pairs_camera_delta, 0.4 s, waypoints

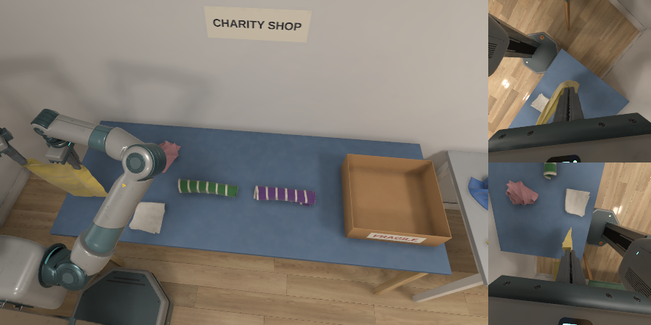R -635 12 1151, -12 51 85, -10 84 -52, 2. L -858 -6 1168, 2 53 85, -63 -65 42, 3. Base. Camera 2245, -2 -53 -85

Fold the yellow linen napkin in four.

R: position x=+0 y=+7 z=-5 rotation rx=-0.2 ry=-0.1 rz=+0.1 grip=-2 | L: position x=-3 y=+8 z=-4 rotation rx=+0.2 ry=-1.1 rz=+1.0 grip=+1 | base forward=+0 left=+0 turn_left=+0.0
